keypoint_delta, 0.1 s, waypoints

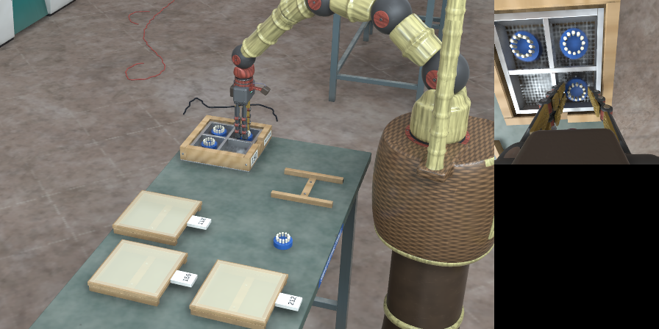R -10 1307 2453, 1 100 0, 33 0 94, 50. Camera 1372, 0 51 86, 100 0 0

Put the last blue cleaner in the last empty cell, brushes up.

R499492501502500498502500498
